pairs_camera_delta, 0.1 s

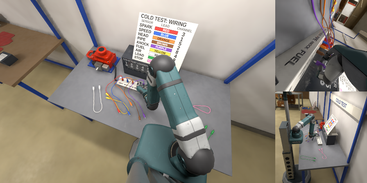R 51 -67 903, 29 -65 70, -95 -30 12, 1, tips 16 35 106, 18 58 108, 7 45 62. Base. Head 21 61. Camera 840, 0 -48 -88

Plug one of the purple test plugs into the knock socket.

position x=+1 y=+2 z=+6 rotation rx=-9.0 ry=-0.6 rz=+2.0 grip=-1 thumb thumb_x=+2 thumb_y=+10 thumb_z=-5 index index_x=+2 index_y=-11 index_z=-6 middle middle_x=+0 middle_y=+0 middle_z=+0 | base forward=+0 left=+0 turn_left=+0.0
